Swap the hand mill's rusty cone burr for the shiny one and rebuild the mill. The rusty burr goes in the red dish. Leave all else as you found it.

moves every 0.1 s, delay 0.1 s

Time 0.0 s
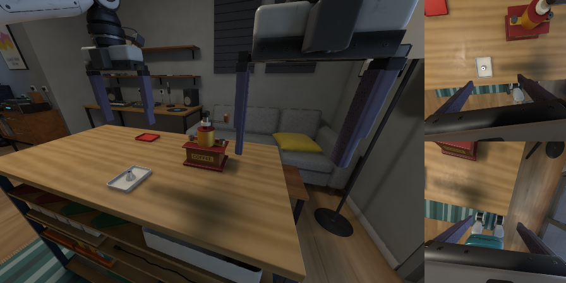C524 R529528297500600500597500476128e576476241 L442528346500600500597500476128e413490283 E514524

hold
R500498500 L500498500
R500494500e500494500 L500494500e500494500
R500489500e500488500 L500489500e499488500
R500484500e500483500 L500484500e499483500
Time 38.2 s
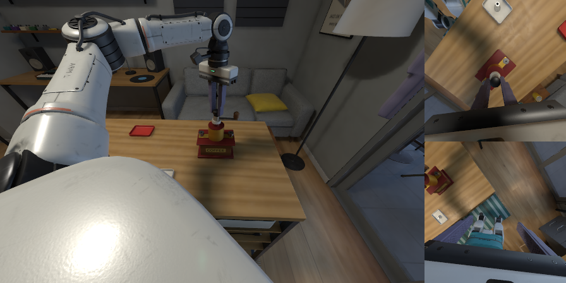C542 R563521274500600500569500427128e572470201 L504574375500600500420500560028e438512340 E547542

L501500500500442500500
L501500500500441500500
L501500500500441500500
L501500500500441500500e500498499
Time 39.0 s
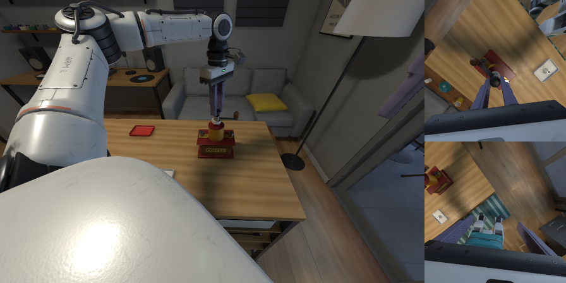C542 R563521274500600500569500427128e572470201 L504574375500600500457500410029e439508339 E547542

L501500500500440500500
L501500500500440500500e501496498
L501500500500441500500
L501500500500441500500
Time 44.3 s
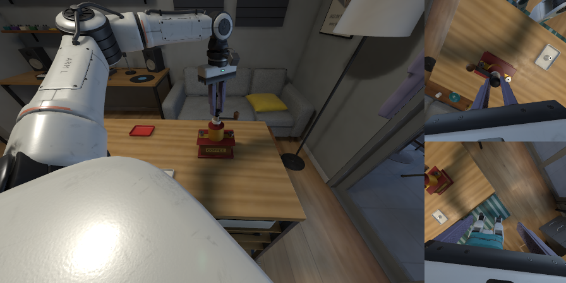C542 R563521274500600500569500427128e572470201 L504573375500600500436500424029e439509339 E547542

L501499500500442500500
L501498500500442500500e501497499
L501498500500442500500
L501498500500442500500
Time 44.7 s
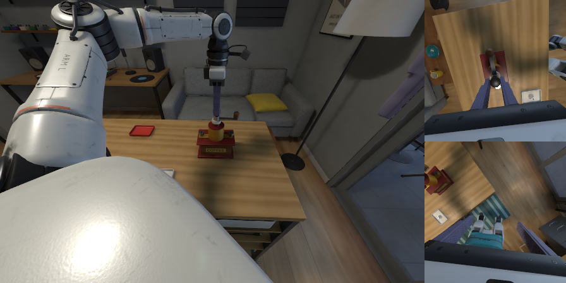C542 R563521274500600500569500427128e572470201 L504573375500600500518500402029e439507338 E547542

L501498500500442500500
L501498500500442500500
L501498500500442500500
L501497500500442500500
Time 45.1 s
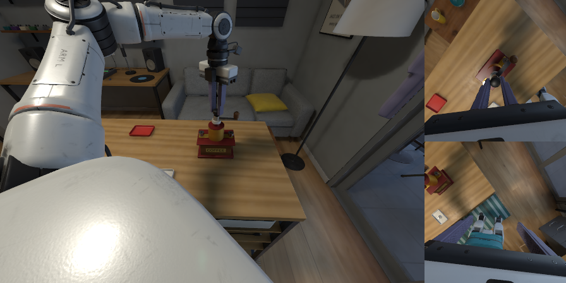C542 R563521274500600500569500427128e572470201 L504573375500600500587500451029e440503337 E547542

L501497500500442500500
L501497500500442500500
L501497500500442500500e503493497
L501497500500442500500
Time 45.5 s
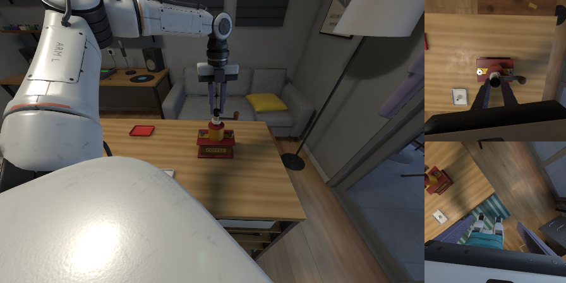C542 R563521274500600500569500427128e572470201 L504573375500600500593500536029e441500335 E547542

L501497500500442500500
L501497500500442500500
L501496500500442500500
L501496500500446500500
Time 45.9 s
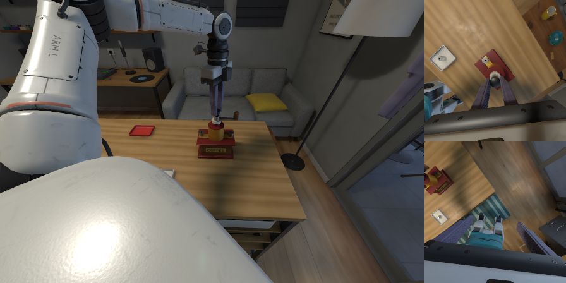C542 R563521274500600500569500427128e572470201 L504573375500600500532500595029e443496333 E547542

L500498500500466500500
L499501500500488500500
hold
hold
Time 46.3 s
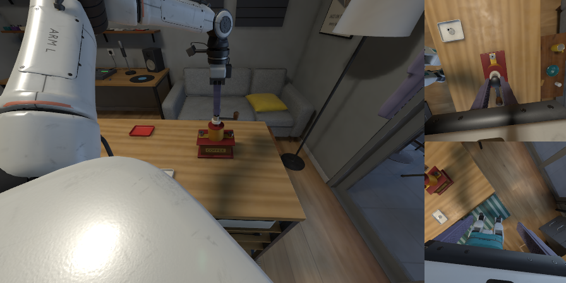C542 R563521274500600500569500427128e572470201 L505572375500600500502500600029e443494332 E547542

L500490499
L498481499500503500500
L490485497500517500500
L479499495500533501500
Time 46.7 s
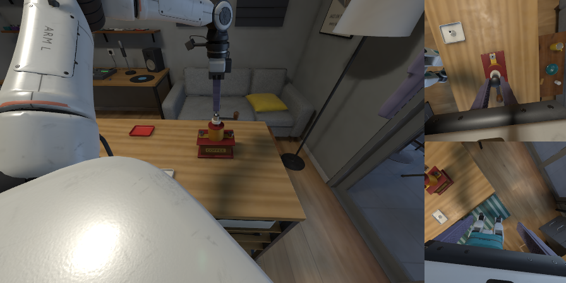C542 R563521274500600500569500427128e572470201 L503567375501600501513499599029e441493331 E547542

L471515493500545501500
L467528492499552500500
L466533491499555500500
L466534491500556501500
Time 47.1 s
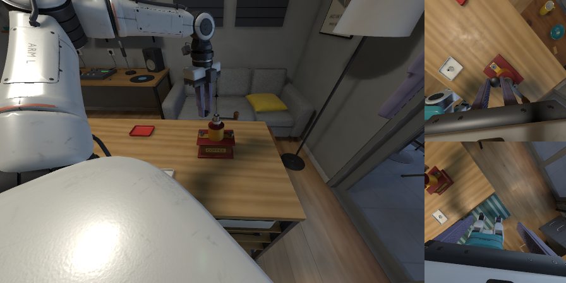C542 R563521274500600500569500427128e572470201 L489577371501600500577499563029e424505332 E547542

L466534491500556501500
L466533492500556501500
L466532492500554501500
L469531491500552501500e475580492
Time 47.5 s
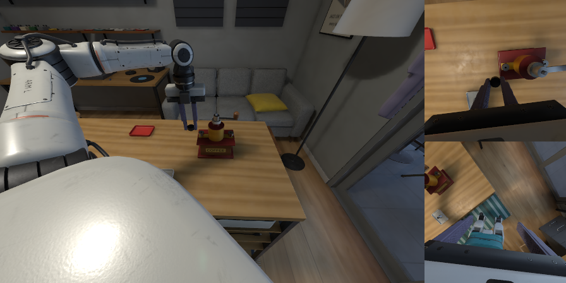C542 R563521274500600500569500427128e572470201 L474591367501600500599499485029e409528330 E547542

L469532491500553501500e485587486
L465533492500554502500e487572477
L463534491500555502500e487554471
L464534491500555501500e487539469
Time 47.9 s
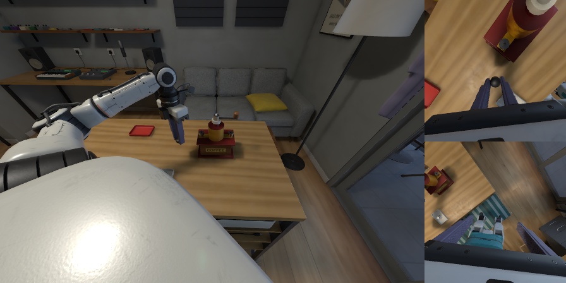C542 R563521274500600500569500427128e572470201 L461606363501600500556499417029e403561320 E547542

L468535493500549501500e482518470
L474537494501540501500e481498476
L484531496501525501500e486493485
L494522499
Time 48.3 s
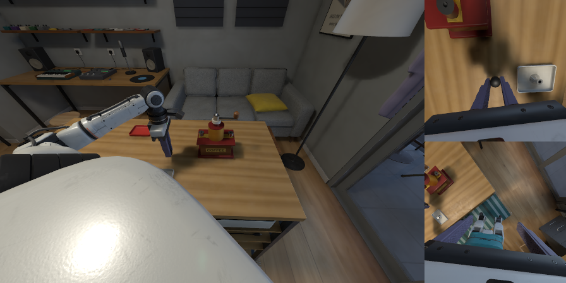C542 R563521274500600500569500427128e572470201 L450621361500600500501500400029e396564310 E547542

L499514500
L500508500
L500504500500500500500
hold
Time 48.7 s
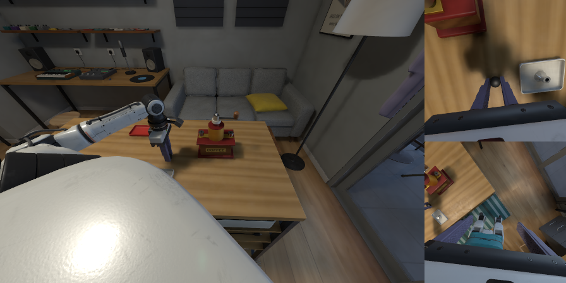C542 R563521274500600500569500427128e572470201 L450625361500600500500500400029e395564309 E547542

hold
L500501500500500500516
hold
hold
hold
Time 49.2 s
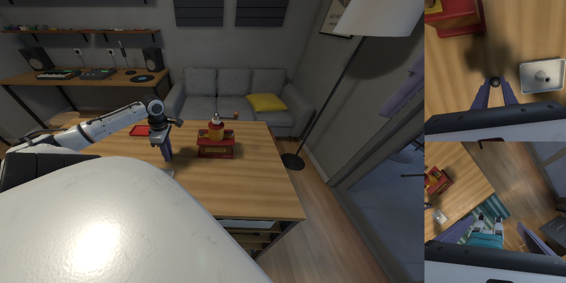C542 R563521274500600500569500427128e572470201 L450625361500600500499500400045e395564309 E547542

L500499500
L500491500
L501480500
L507470502
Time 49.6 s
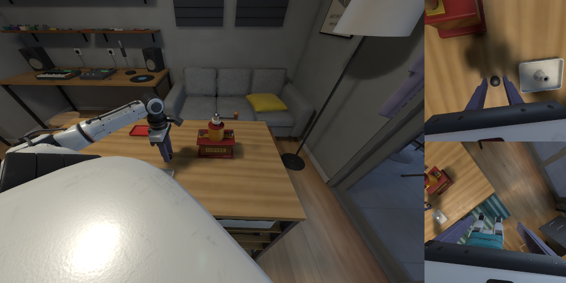C542 R563521274500600500569500427128e572470201 L450621361500600500499500400045e395564309 E547542

L515464504499500500497
L527461507
L537460510500500500500
L542460511
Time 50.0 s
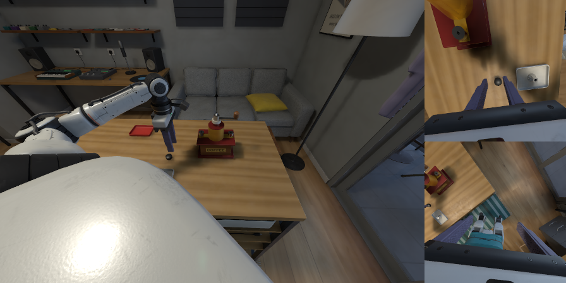C542 R563521274500600500569500427128e572469201 L461604364499600500499500400045e401552321 E547542

L544460511
L544461511
L544461511e536440519
L544461511e538451514
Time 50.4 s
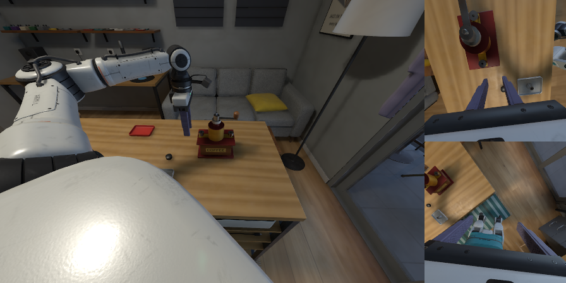C542 R563521274500600500569500427128e572469201 L479587369499600500500500400042e414524333 E547542

L544461511500500499497e542458511
L543461511
L542463511
L534476509
